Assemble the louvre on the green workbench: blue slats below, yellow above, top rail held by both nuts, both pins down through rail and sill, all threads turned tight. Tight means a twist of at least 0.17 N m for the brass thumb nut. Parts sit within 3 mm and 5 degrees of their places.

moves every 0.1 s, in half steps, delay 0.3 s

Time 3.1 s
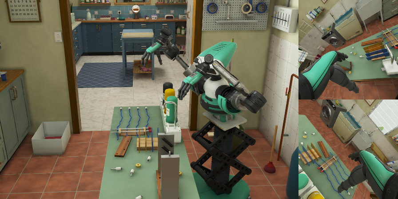C521 R508631739501600501407501463096t515488623i521606624m504606625r487607622l472604602e543629820 L556652654499600500593501537096t515512623i521394624m504394625r487393622l472396602e640654632

hold
B499499500
B497495501
B493489503
B489482504
R502498509 B485477505
B482472506
B479467508
B476463509
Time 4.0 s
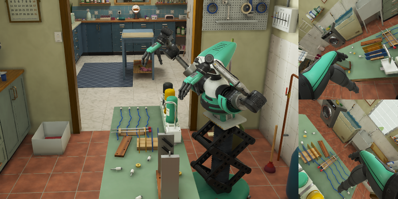C521 R509631745501600501408501462096t515488623i521606624m504606625r487607622l472604602e544629827 L558652660499600500593501538096t515512623i521394624m504394625r487393622l472396602e643654640

B473459510
B471456510
B470453511
B469451511
B468449512
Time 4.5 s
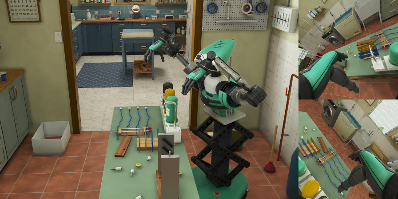C521 R513631762501600501409501459096t515488623i521606624m504606625r487607622l472604602e547629847 L565652678499600500591501541096t515512623i521394624m504394625r487393622l472396602e651654663

B467448512
L501498502 B467449512
B468449511
B469451511
B470452511
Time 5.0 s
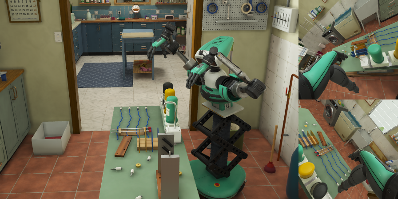C521 R519631790501600501411501455096t515488623i521606624m504606625r487607622l472604602e548629873 L574652708499600500589501545096t515512623i521394624m504394625r487393622l472396602e660654694

B471455511
B473458510
B476463508
B479467507
B482472507
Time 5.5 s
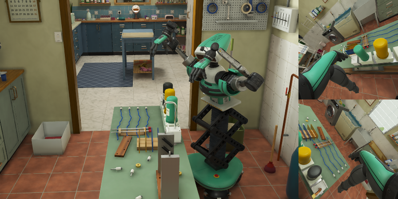C521 R523631811500600501412501452096t515488623i521606624m504606625r487607622l472604602e549629898 L581652732499600500588501548096t515512623i521394624m504394625r487393622l472396602e668654723

B485477506
B488482504
B492487502
B496493502
hold
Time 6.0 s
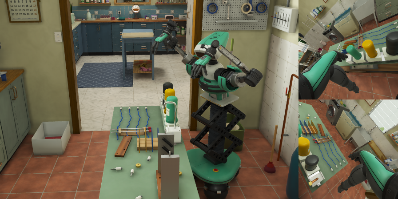C521 R525631827500600501414501450096t515488623i521606624m504606625r487607622l472604602e549629912 L585652749499600500587501550096t515512623i521394624m504394625r487393622l472396602e672654740

hold
hold
hold
hold
hold
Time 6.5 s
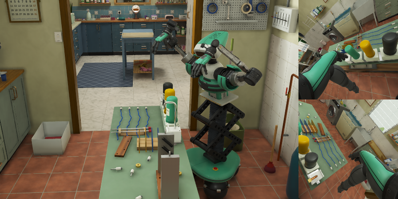C521 R525631828500600501414501449096t515488623i521606624m504606625r487607622l472604602e549629913 L585652750499600500586501550096t515512623i521394624m504394625r487393622l472396602e672654742

hold
hold
hold
B500497503
B500492508
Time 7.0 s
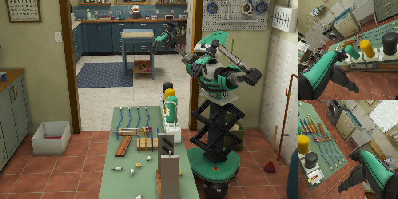C521 R525631828500600501414501449096t515488623i521606624m504606625r487607622l472604602e549629914 L585652751499600500586501550096t515512623i521394624m504394625r487393622l472396602e672654742

B500486514
B500481519
B500476524
B500471530
B500466535
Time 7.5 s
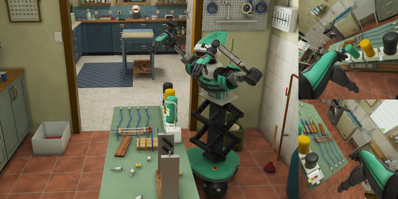C521 R525631828500600501415501447096t515488623i521606624m504606625r487607622l472604602e545629914 L587652752499600500585501553096t515512623i521394624m504394625r487393622l472396602e674654747

B501461540
B501456544
B501452549
B501448553
B502444557
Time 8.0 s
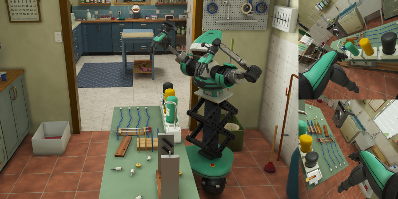C521 R521631829500600501422501437096t515488623i521606624m504606625r487607622l472604602e530629917 L592652760499600500578501562096t515512623i521394624m504394625r487393622l472396602e679654767

B502441560
B502438564
B503435566
B503433569
B503431570
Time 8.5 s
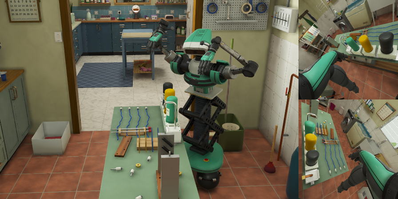C521 R515631828500600501436501423096t515488623i521606624m504606625r487607622l472604602e505629916 L598652775499600500564501577096t515512623i521394624m504394625r487393622l472396602e682654800

B503430572
B504428573
B504428574
B503427574
B503428574
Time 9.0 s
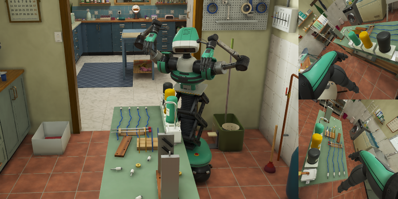C521 R507631826500600501457501410096t515488623i521606624m504606625r487607622l472604602e476629908 L601652795499600499543501590096t515512623i521394624m504394625r487393622l472396602e676654840

B503428573
B504429572
B503431571
B503433569
B502435566
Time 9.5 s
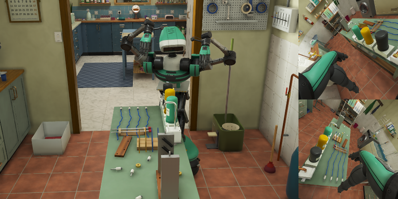C521 R500631822500600501482501402096t515488623i521606624m504606625r487607622l472604602e449629893 L598652816499600499519501598096t515512623i521394624m504394625r487393622l472396602e660654879

B502437564
B502441561
B502444558
B502447553
B501451550
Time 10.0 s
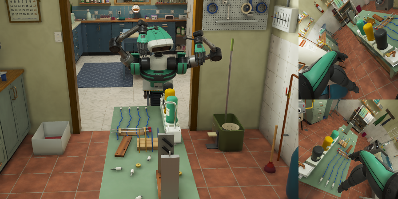C521 R495631816499600501506501400096t515488623i521606624m504606625r487607622l472604602e429629874 L591652834500600499495501600096t515512623i521394624m504394625r487393622l472396602e637654909

B501456545
B501460541
B501465535
B500470531
B500475525
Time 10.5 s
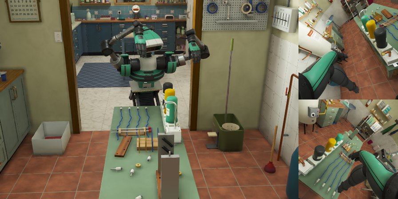C521 R492631811499600501523501403096t515488623i521606624m504606625r487607622l472604602e417629856 L584652846500600499477501597096t515512623i521394624m504394625r487393622l472396602e616654927

B500480520
B500486514
B500492509
B500496504
B498497504
